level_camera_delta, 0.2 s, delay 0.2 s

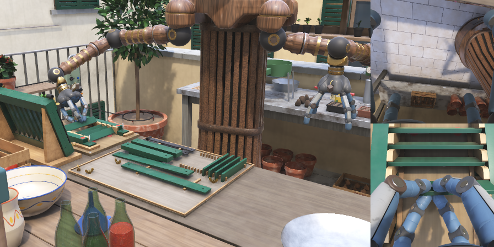R -541 649 2044, 51 76 -39, -86 44 -26, 12, tips 0 -16 178, 15 -1 178, -2 16 179, -17 1 177. L 591 483 1584, 0 100 0, -95 0 -31, 195, tips 0 110 179, 110 0 179, 0 -110 179, -110 0 179. Base. Camera 728, 0 31 95, 100 -1 0

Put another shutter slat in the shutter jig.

R516522490499500501488t499505497i493506497m507492496r505494498 L500500500500500500500 B500500500
